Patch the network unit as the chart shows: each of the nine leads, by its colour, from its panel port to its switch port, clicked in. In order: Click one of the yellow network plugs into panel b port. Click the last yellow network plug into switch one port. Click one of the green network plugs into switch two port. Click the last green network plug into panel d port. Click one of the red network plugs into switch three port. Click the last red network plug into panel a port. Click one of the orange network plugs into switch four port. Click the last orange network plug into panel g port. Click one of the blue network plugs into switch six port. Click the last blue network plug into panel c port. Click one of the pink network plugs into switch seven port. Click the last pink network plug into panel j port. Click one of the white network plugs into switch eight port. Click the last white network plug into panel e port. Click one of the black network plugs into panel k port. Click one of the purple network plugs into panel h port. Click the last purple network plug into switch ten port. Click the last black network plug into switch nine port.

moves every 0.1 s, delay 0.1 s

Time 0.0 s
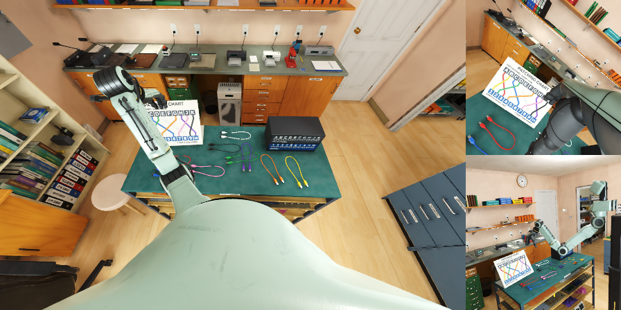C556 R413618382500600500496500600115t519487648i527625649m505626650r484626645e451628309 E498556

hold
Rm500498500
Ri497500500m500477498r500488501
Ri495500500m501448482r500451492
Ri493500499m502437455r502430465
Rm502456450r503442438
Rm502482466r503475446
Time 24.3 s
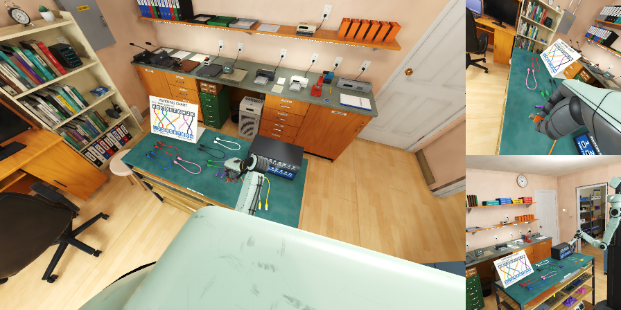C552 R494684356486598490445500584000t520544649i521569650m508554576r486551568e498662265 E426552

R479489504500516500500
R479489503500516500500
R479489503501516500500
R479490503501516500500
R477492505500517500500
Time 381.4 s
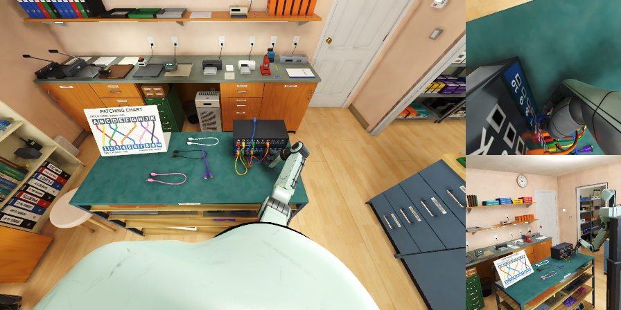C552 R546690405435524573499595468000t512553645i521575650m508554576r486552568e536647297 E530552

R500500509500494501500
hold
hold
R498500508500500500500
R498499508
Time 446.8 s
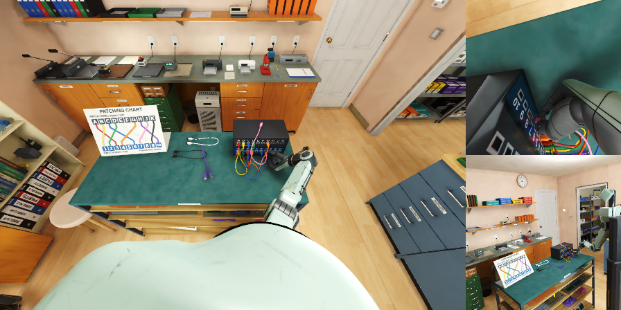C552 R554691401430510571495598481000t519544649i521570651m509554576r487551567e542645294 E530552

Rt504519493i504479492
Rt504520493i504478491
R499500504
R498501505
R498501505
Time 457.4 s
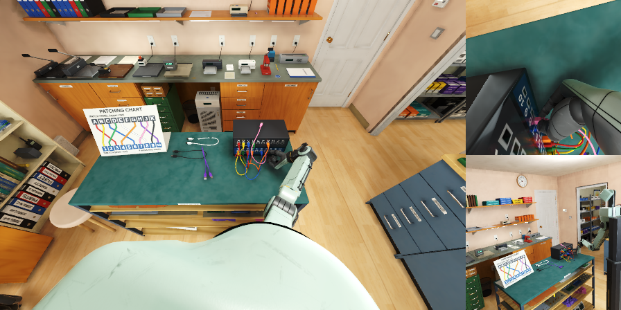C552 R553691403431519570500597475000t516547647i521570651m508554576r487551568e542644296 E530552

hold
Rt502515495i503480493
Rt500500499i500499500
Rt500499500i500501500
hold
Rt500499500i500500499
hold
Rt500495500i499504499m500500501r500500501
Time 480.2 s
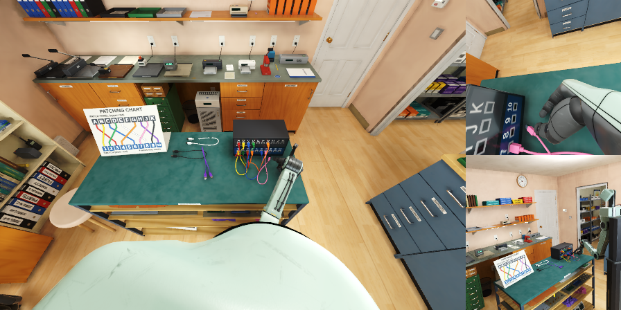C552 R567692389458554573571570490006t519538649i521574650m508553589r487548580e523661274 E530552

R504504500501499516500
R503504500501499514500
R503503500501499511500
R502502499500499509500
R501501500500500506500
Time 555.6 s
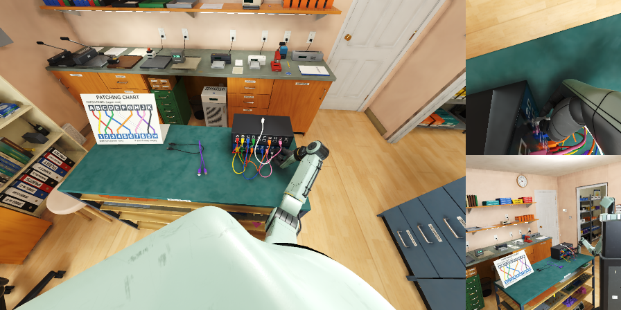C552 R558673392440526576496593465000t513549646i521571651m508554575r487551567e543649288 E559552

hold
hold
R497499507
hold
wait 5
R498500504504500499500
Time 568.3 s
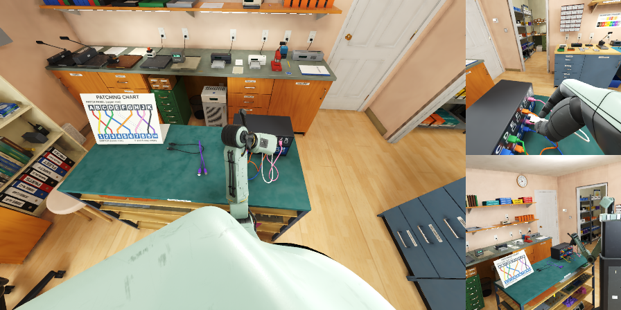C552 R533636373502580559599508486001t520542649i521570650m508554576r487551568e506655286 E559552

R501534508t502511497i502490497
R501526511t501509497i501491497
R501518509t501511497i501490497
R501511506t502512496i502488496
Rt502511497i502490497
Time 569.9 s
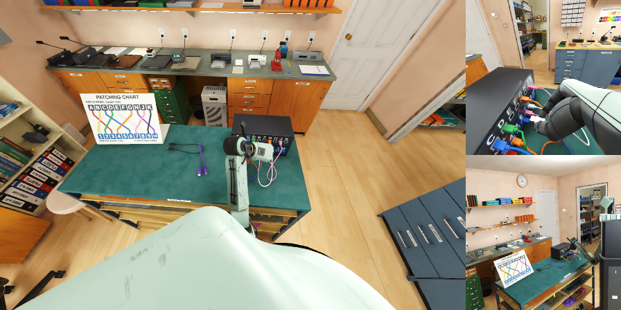C552 R534652377502581559599508486001t520542649i521571650m508554578r487551570e507660277 E559552

R500499521502500504500
R500499523502500504500i501493498r500499500
R501499519
R501499512t502508498i501492498r500500499
R501499506t502507498i501494498m500500499
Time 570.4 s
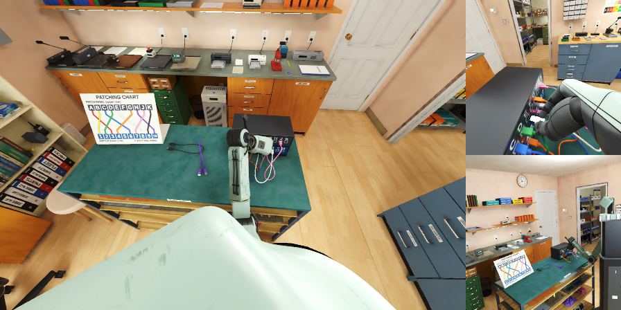C552 R534652388497579561598514486001t519542649i521570650m508554578r487550570e508656284 E559552

hold
Rt505507498i501492498
Rt506508498i501491498m500500499
Rt507510497i502489497r500501499
Rt507512497i502488496m500500499
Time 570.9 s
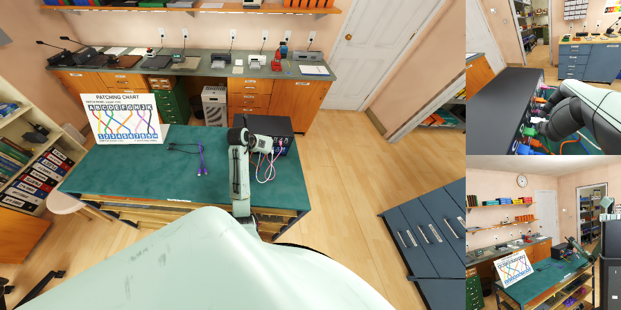C552 R534651389497579561598514486001t518542648i521570650m508554577r487551569e508656286 E559552

R500500500i502487496
R500500498
R501500499t507512496i502488496
hold
R501500500
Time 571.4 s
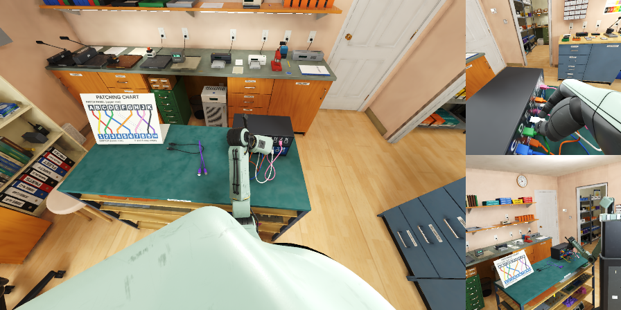C552 R534651388497579561598514486001t520542649i522570650m509554576r487552568e508656285 E559552

R501500500
hold
hold
R502499500498498501500
R503498500497496501500
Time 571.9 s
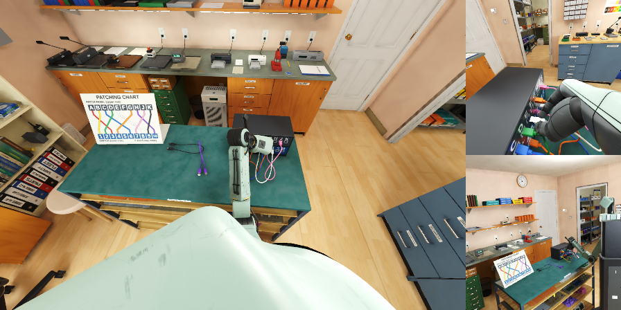C552 R534652388497579561598514486001t520542649i522569650m509554576r487552568e508656285 E559552

R503498501496495501500
R503498502496495500500t501509498i501493498r500500499
R502498502497496500500t498506499i500496499
R500500502m500500501r500499501
R500500502500500500500t499506498m500500502r500499502
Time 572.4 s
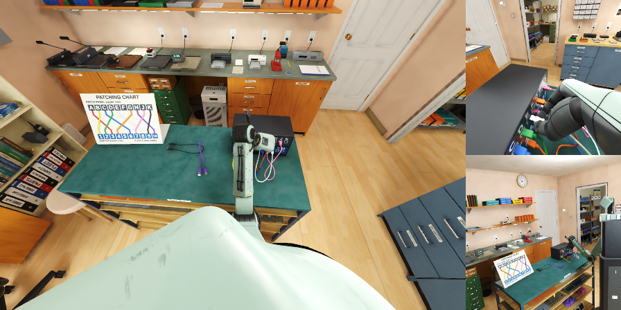C552 R535651388491583555599515494001t522541649i521570650m509554576r487552567e510655288 E559552

R500500502t501506498i501494498r500499502
hold
hold
hold
R501500499500496500500
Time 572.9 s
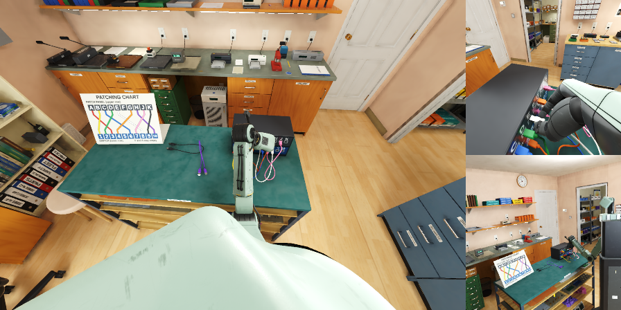C552 R535651389491583555599515493001t522541649i521570650m509554578r487551569e510654288 E559552

R501500499500493500500
R501500500500495500500
hold
hold
hold
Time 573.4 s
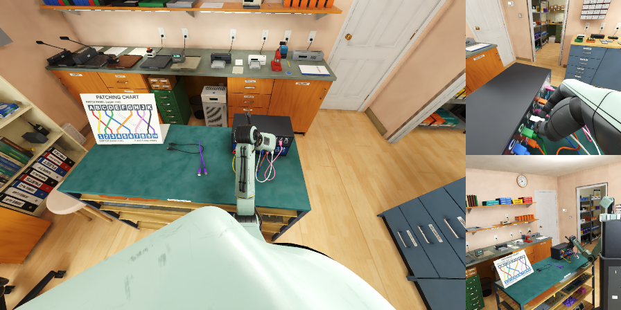C552 R535651389488583554599515500001t522541649i521570650m509554578r487551569e511655287 E559552

R499499500
R499499501
R500500502
R500500502
R500500503t500507498i501494498r500500501
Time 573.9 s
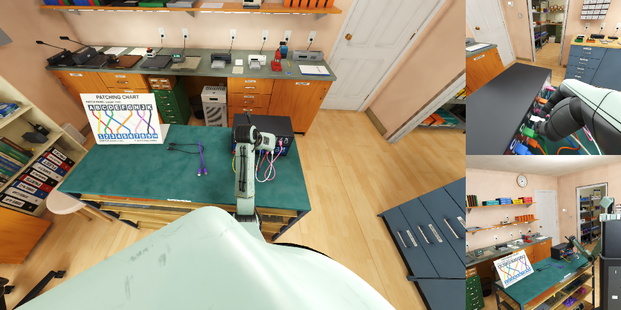C552 R535651390488583554599515500001t521541649i521570650m509554578r487551569e511655287 E559552

R501500504t500508498i501493498r499500500
Rt501509497i501491497m500500499r500501499
R500501502t503510497i502490497r500501498
R500501501t500507498i501494498m500500498
Rt499507498i501494498
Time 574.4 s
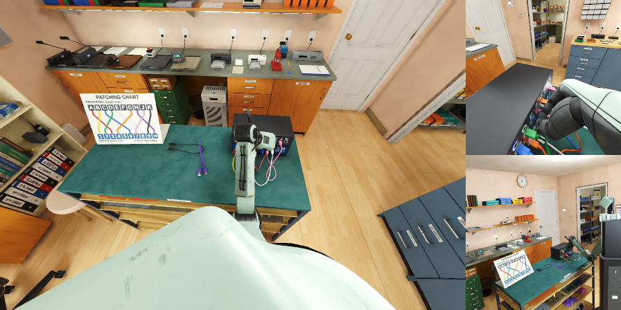C552 R535651391488583554599515500000t521548647i523564648m509554577r486552568e511654288 E559552

Rt498496502i499504502m499499513r500497512
Rt499499502i500502502
Rt499500501i500500501
Rt500504500i500496500
R500498498t500496500i499503500
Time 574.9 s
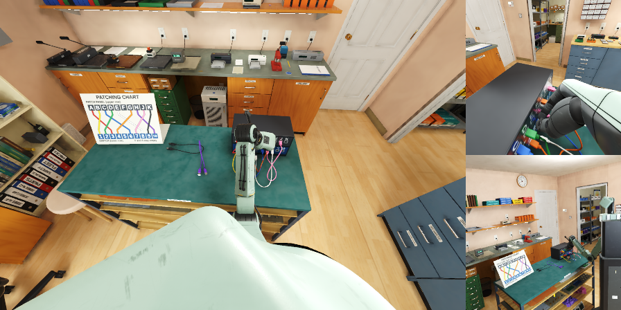C552 R535651391488583555599515500000t520547649i522565650m508553589r486549580e511654288 E559552

R499494492t500492500i499508500
R499491487500500501500t500489500i499511500
R501490484501501505500i499508500
R505492484502502509500t500496500
R508497486503503512500
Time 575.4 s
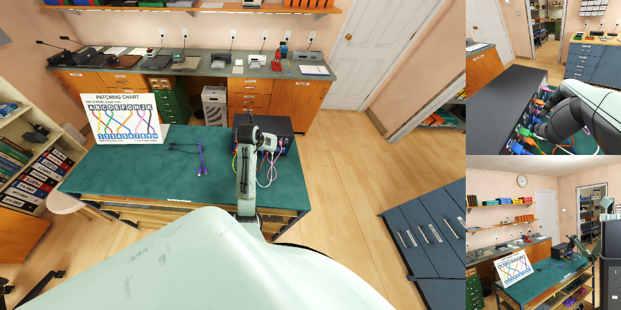C552 R535647385484581556598520499008t519537649i521575650m508553590r486549580e511655287 E559552

R509501489503504514500
R509502489504504516500
R509502488504504516500
R509502488504504515500
R509502490503503514500
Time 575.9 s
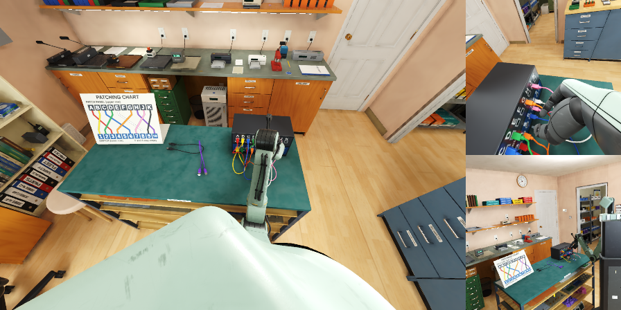C552 R539647379467570563588546494008t520537649i521575650m508553590r486549580e518657283 E559552

R508502491503503513500
R506502493502502510500
R504501495501502507500
R503500496501501505500
hold
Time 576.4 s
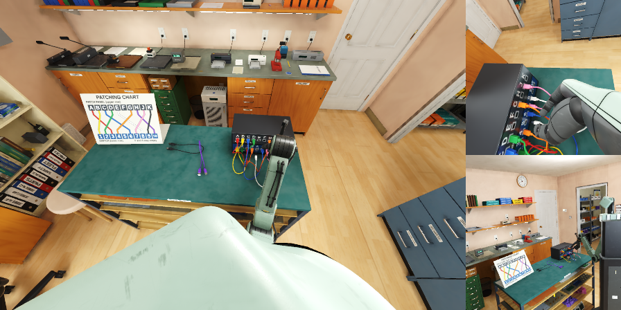C552 R542648375458560568577563493008t520537649i521575650m508553590r486549580e522658278 E559552

R500500500500500501500
hold
R500500500
R500500500500500499500
R498500500500500497500
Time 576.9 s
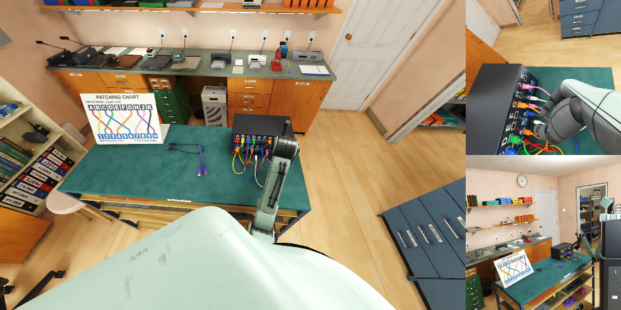C552 R542648375457559568576564493008t520537649i521575650m508553590r486549580e523658278 E559552

R496501501500500494500
R495501502501501491500
R494502502501501489500
R492502503500501486500
R491502504500501485500
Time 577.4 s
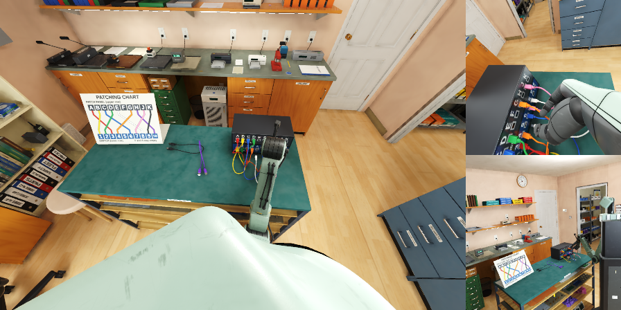C552 R540649375467564569585552493008t520537649i521575650m508553590r486549580e519660276 E559552

R490503504500501484500
R490503503501502483500
R490503503501502483500
R490503503501501483500
R490504504501501483500
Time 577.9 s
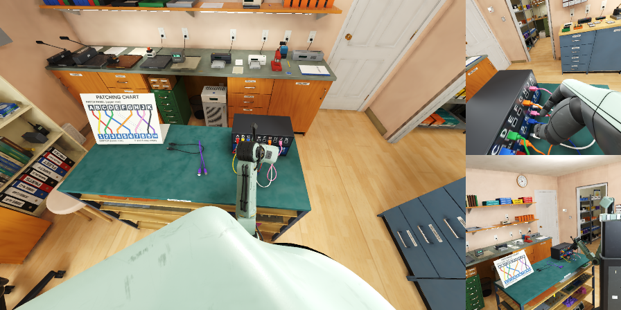C552 R536650377491571570597522490008t520537649i521575650m508553590r486549580e511661273 E559552

R491508504501501485500
R493522503500501488500
R495533501500501492500
R498534500
R500530500
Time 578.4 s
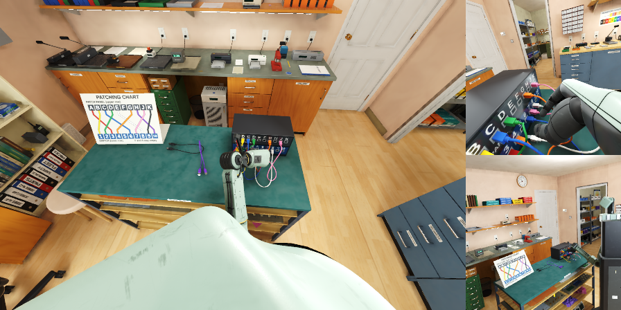C552 R533661379508571570599499489008t520537649i521575650m508553590r486549580e507664265 E559552

R500523500
R500515500
R500508499
hold
hold
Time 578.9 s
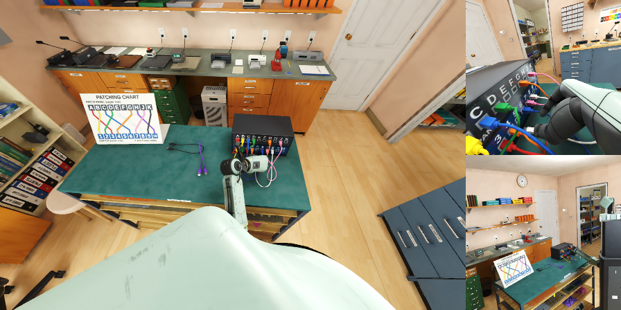C552 R533670379508571570599500489008t520537649i521575650m508553590r486549580e507665260 E559552

hold
Rm500499500
hold
R500499501
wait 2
R501505503500499500500t500499500i500501500
R502510507501497500500t500496500i499504500
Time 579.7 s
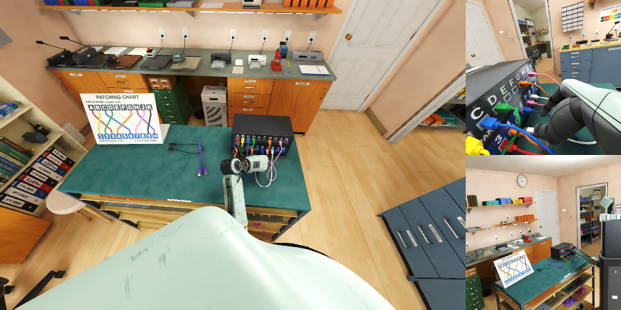C552 R533670379508571570599500489008t520536649i521575650m508552590r486549580e507665260 E559552

R502514511500496500500
R502517513500496500500
R502519513500497500500i500503500
R502519511500498500500
R501517509
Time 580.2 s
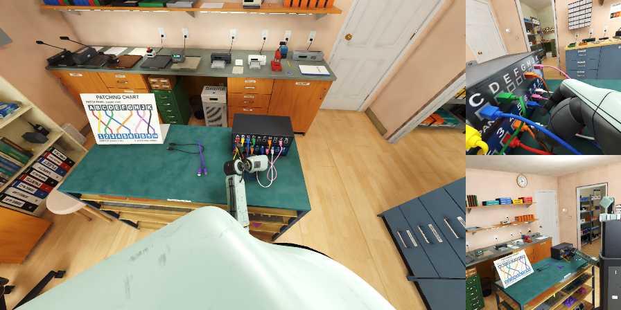C552 R534678385504571571600499495013t519533649i520578650m508552590r486549580e508665261 E559552

R500515506m500500499r501499500
R500511504500499501500i499503501
Ri499503501
hold
Ri499502500r500500499
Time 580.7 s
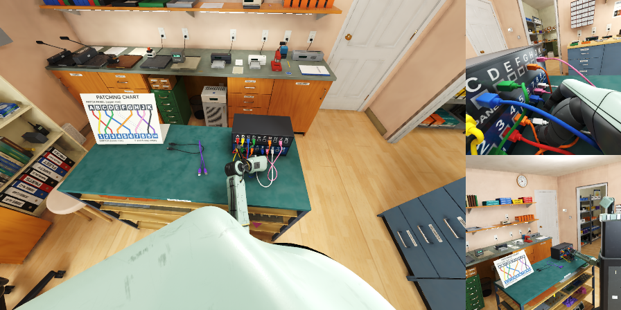C552 R534682388503570571600499496014t520533649i521580650m508552589r487548580e508665262 E559552

Rt500501500i500499500
Rt500505500i501495500
Rr499500500
Rt500504500i500495500
Rt499504500i500495500
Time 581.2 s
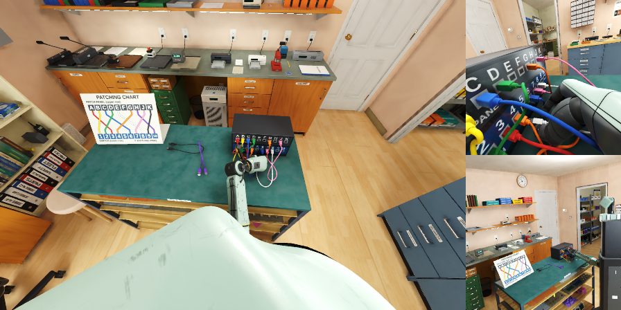C552 R534683388503570571600499496009t520536649i521576650m508552589r487548579e508665262 E559552

Ri500495500
Rt499504500i501494500
Rt499504500i501494500
Rt499505500i501494500
Rt500505499i501494498
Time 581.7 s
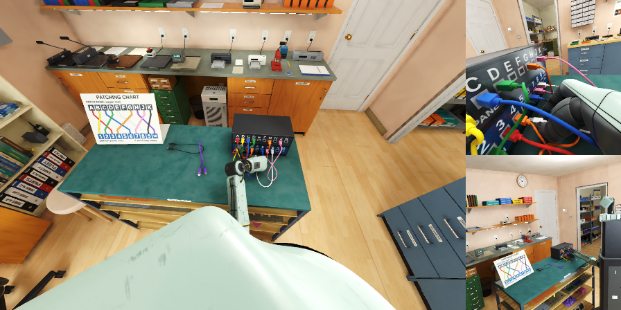C552 R534683388503570571600500497001t520541649i522569651m508552589r486548579e508665262 E559552

Rt500511497i502488496m500500497r500501497
Rt500516495i502483494m500500496r501500496
Rm500500496
Ri503484495m500500496r500500497
Rm501500496r500500497
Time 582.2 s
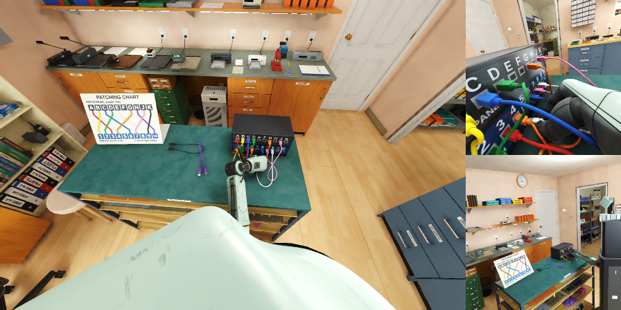C552 R534683388503570571600500497000t521542649i522567651m508552585r487548576e508665262 E559552

Rm501500496r500500497
Rm500500496r500501497
Rm500500496r500501497
hold
Rm500501498r500501497
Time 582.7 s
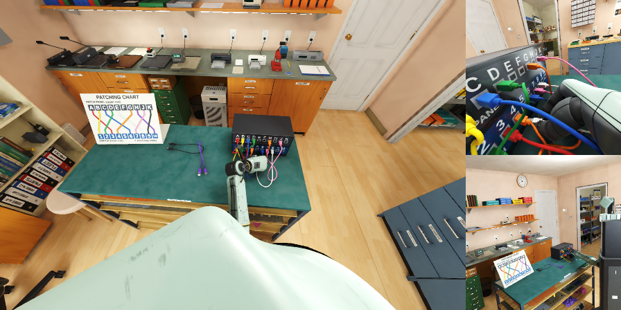C552 R534683388502570571600500497000t521542649i522567651m508552579r487549571e508665262 E559552

hold
R500500499
R500495497m500501499r500502499
R500488493
R499480488t500512497i501488496
R498474483t501508498i501492497
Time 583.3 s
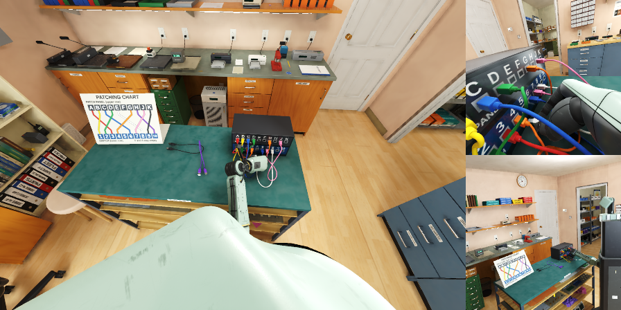C552 R534680386503571571600500497000t520542649i522567651m508554576r487552568e508665261 E559552

R498465482t500509498i501491497m500500501r500499501
R499458484t501511497i502489497
R499453489t501512496i502488496
R499451494500501501500t501513496i502486495m500500499r500500499
R500461497500501506500t501514496i502485495r500501499
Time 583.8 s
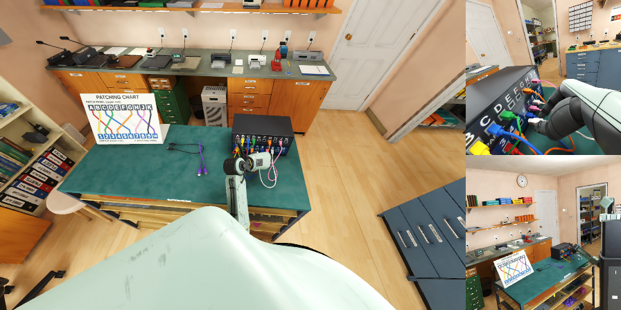C552 R533660378502570571600500497000t520542649i522568651m508554577r487551569e508665260 E559552

R501474499500501511500t501516495i502484494
R503485500500502515500
R504493501500502517500t501513496i502486495
R503497502500502518500t501512497i502487496
R503498501500502518500t501511497i502488496
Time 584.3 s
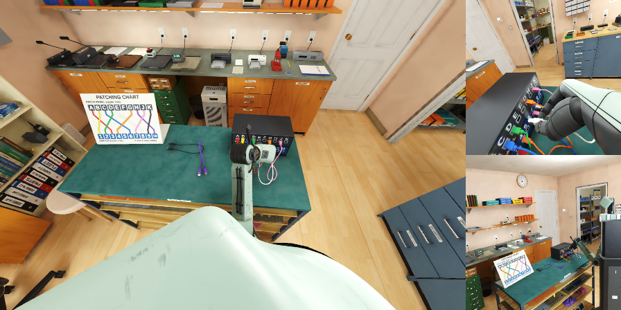C552 R533647377489569571597522494000t519542649i522568651m508554576r487552568e510662271 E559552

R503497501500502518500t501512497i502487496
R503497501500502518500t501514496i502485495
R503498501500502518500t502515496i503484495
R503499501500502518500t502513496i503485495
R503498501501502517500t501512497i502487496
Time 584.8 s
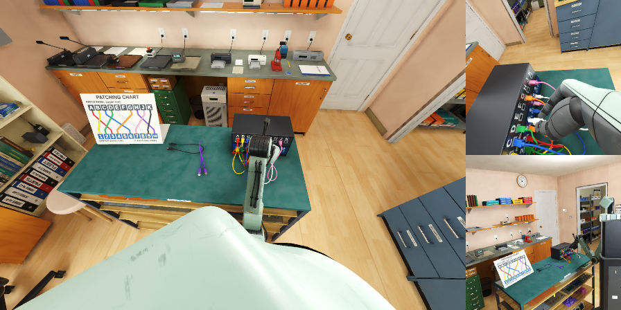C552 R534646378469561573584554490000t519542649i522568651m508554576r487552568e516659278 E559552

R502498501501502517500t501513496i502486495
R502499500500502518500t501512496i501487495
R503499501500502518500t501511497i501488496
R503498501500501518500t501512497i502487496
R502499501500501518500t502514496i503486495
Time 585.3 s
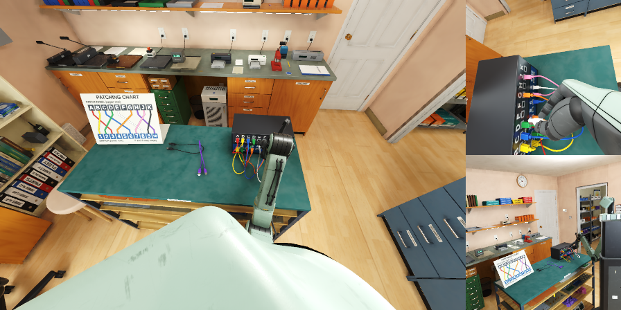C552 R534644379454547575560579487000t519542649i522568651m508554576r487552568e522658280 E559552

R502499501500502517500t501512497i502487496
R502499501501502517500t501513496i502485495
R502499500501502518500t501509497i501489497
R502499500501502518500i502490497m500500501
R501500501500502518500t501508498r500499501
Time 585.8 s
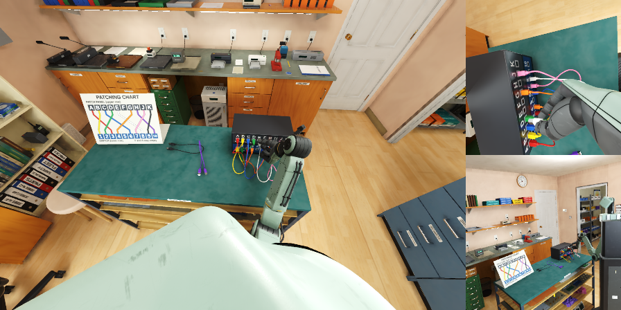C552 R535643379444529578530595486000t519542649i521568651m508554576r487552568e529657279 E559552

R501500501500502518500t502510497
R501502502501501517500t501511497i501488496
R502508502501501515500t501510497i501489496
R501519504500501509500t501511497i502488496r500501499
R501527506t501513497i502487496m500500499
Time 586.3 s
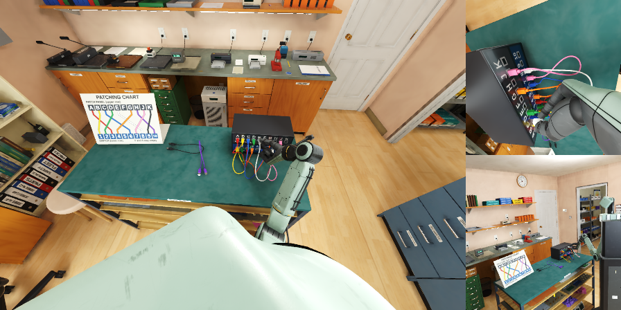C552 R535644380440509580497599487000t519542649i522567651m508554577r487551568e532658276 E559552

R500525507t501514496i502486495
R500518505500500500500t502515496i503484495
R500509501t502516495i503483494
Rt501514496i502485495
Rt501510497i501489496
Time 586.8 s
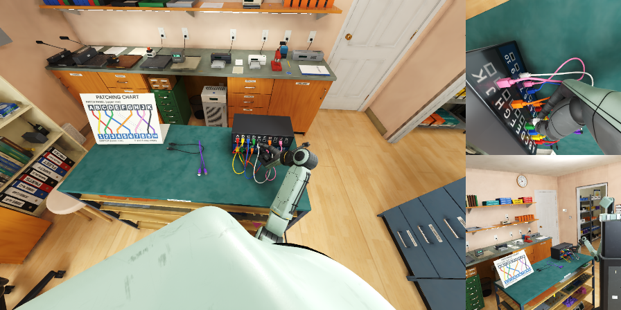C552 R536654383440507580494599487000t519542649i522568651m508554576r487552567e530659273 E559552

R500500500t501509498i502490497m500500501r500499501
Rm500499502
R500500501t501511497i502488497
R501501505500500502500t502512497i502487496
R501502509500500503500t502513496i502486495m500501499
